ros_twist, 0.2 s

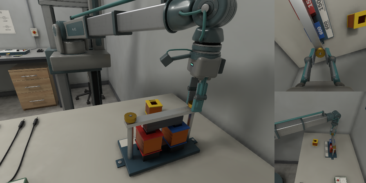R 825 317 151, 0 0 -100, -94 34 0, 28. Camera 1096 37 349, -84 33 -42, 36 93 2

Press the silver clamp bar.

twist: {linear: {x: -0.001, y: -0.002, z: -0.001}, angular: {x: 0.00, y: -0.01, z: -0.02}}
gripper: {position: 0.046}
